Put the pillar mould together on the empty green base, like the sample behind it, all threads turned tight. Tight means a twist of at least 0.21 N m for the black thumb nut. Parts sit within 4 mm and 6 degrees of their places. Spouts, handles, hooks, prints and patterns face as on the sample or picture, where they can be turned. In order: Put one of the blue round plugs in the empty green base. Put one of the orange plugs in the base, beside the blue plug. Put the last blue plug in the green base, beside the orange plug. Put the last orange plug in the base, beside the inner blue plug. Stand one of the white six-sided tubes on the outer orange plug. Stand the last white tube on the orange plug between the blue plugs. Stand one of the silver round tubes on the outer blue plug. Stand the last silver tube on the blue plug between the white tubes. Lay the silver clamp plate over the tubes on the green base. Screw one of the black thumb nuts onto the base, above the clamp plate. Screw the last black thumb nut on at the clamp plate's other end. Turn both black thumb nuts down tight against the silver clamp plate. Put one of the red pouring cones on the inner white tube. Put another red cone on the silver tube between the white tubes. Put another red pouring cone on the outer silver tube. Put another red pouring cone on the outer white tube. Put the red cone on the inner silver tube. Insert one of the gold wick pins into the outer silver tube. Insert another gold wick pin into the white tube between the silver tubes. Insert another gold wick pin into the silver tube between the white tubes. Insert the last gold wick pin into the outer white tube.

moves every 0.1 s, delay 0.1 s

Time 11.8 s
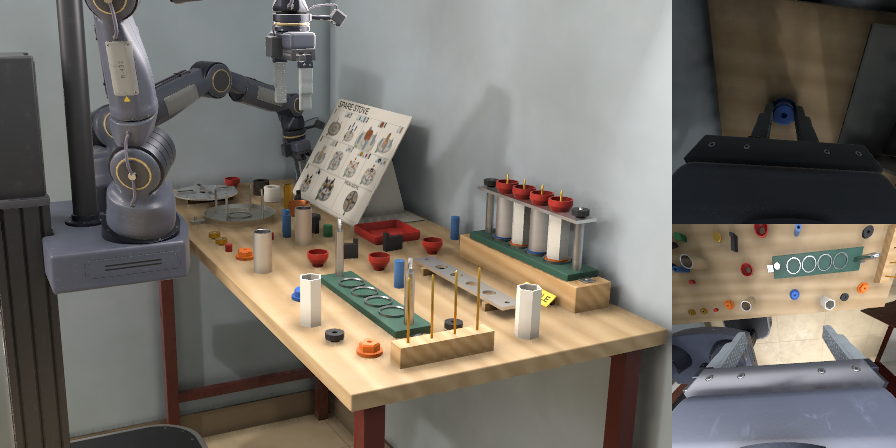C515 R479544633500600500541500409110e401493635 L476631872515599507541500409030e417549812

L499497499
L499494499
L499486497
L498476495
L498464491500498500500
L496456486500497500500
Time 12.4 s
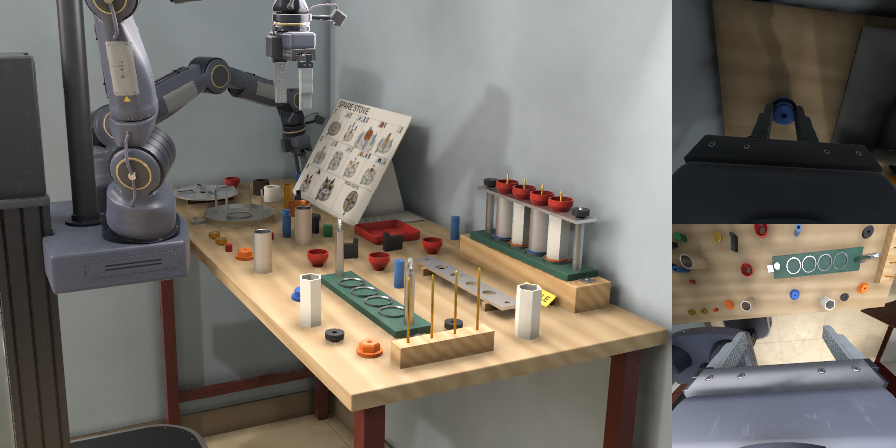C515 R479544633500600500541500409110e401493635 L476625871516599507541500409030e416545811

L496454479500496500500e494462480
L494459473500495500500
L493469465500493500500
L491478457500492500500
L490487451500491501500
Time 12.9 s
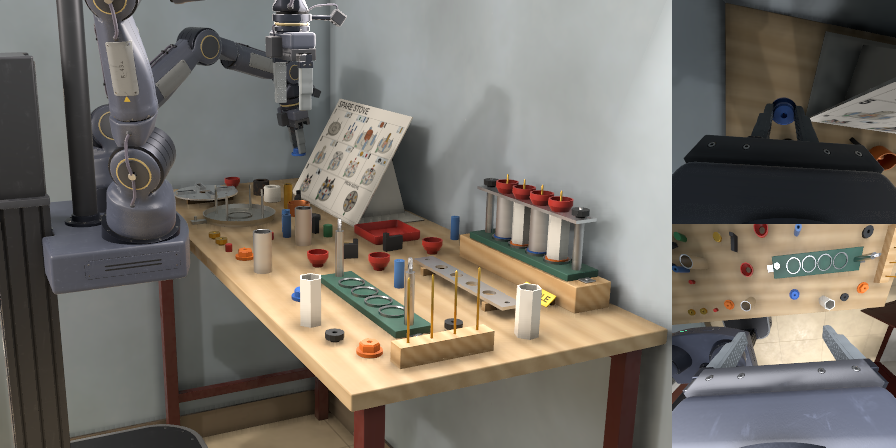C515 R479544633500600500540500409110e401493635 L474605859515598509549500413030e412525800

L490491448499490501500
L490493447499490500500
L489493447500490500500
L489493446500489500500
L489494447499490501500
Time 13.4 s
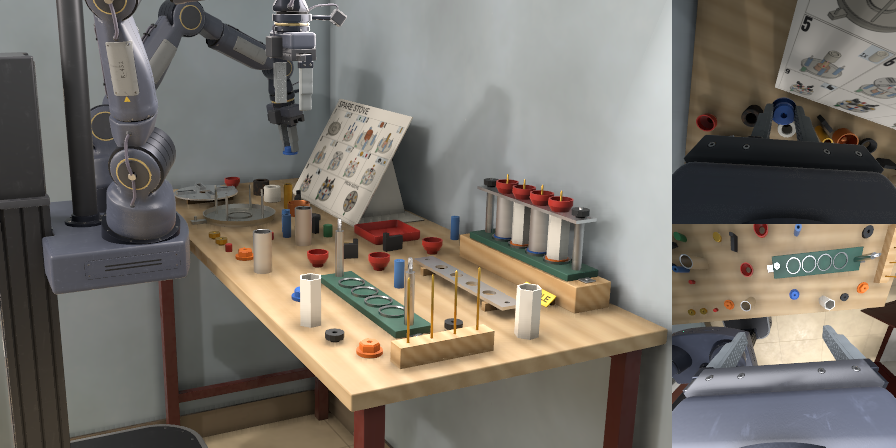C515 R479544633500600500541500409110e402493635 L469600832514598511564500423030e404507784

L490494447499490501500
L490493447500490500500
L489493447500489500500e487486468
L489494447500489500500
L490494448500490500500
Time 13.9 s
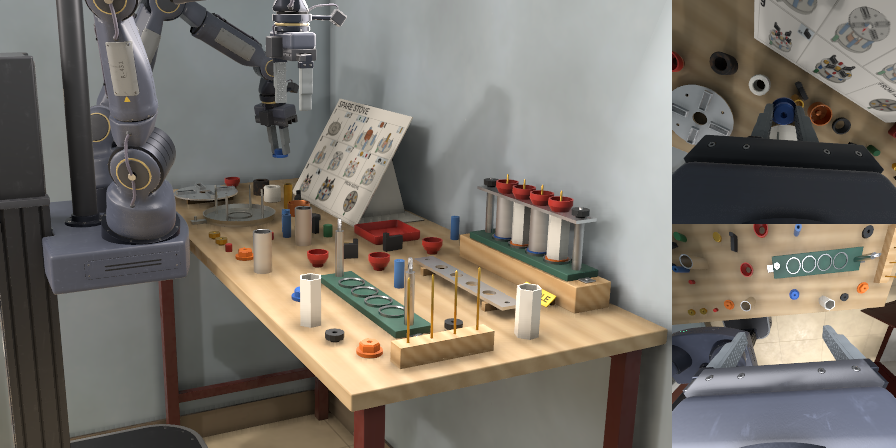C515 R479544633500600500541500409110e402493635 L463597803511598513577500436030e396498768

L489494447499490500500
L489493447499489501500
L490493448500490501500
L490494448500490500500
L489494451499490500500
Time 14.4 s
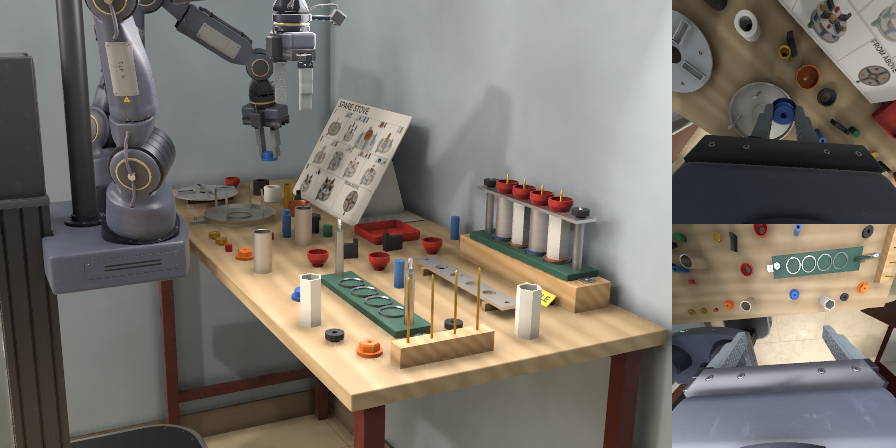C515 R480544633500600500541500409110e402493635 L458593773508599515589500454030e387493751

L491495460499492500500
L493496470500494500500
L495498483
L497499492499499500500
L499499498499499500500
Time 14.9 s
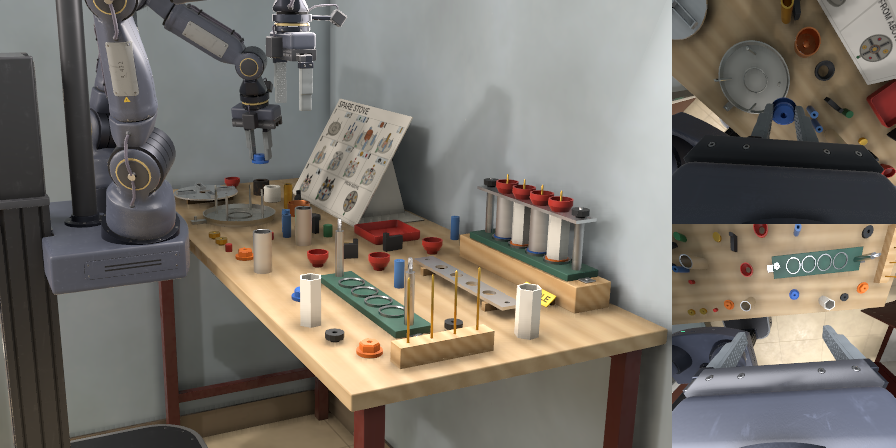C515 R480544633500600500541500409110e402493635 L454592757506598516593500464030e384492745

hold
hold
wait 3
L498500501
L498500502
hold
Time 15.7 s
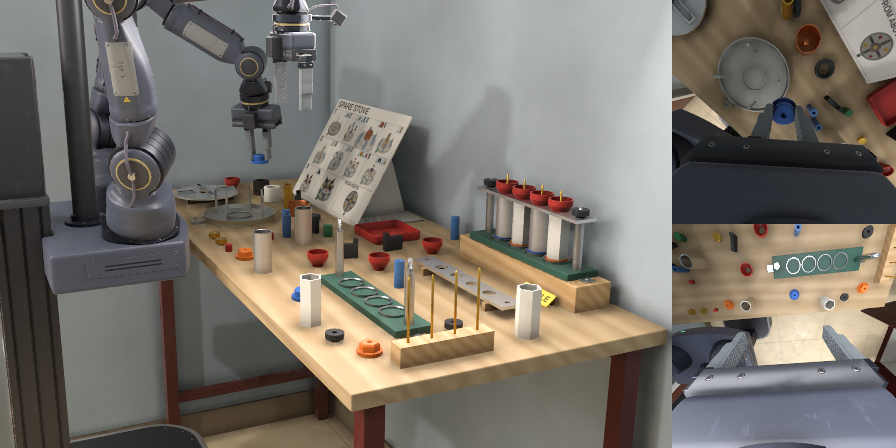C515 R480544633500600500541500409110e402493635 L454592756506599516593500464030e384492745

hold
hold
B500498500
B500493500
B500485500
B500476500
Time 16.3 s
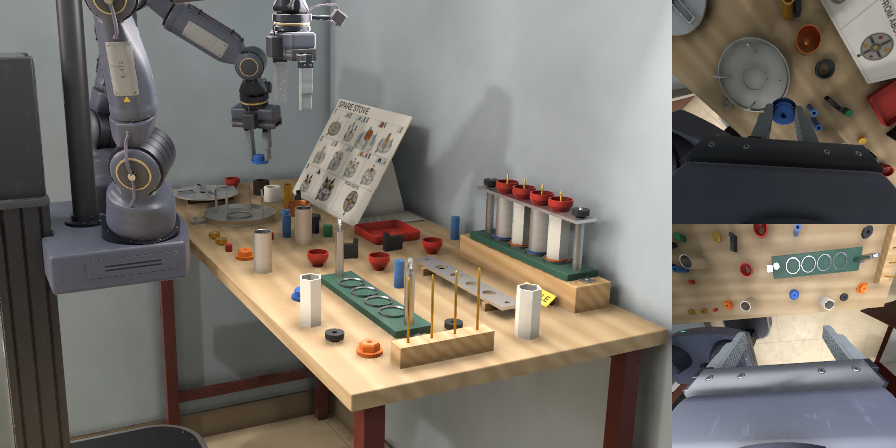C515 R480544633500600500541500409110e402493634 L454592756506599515593500464030e385492744

B500467499
B500460499
B499454499
B499448499
B500442499
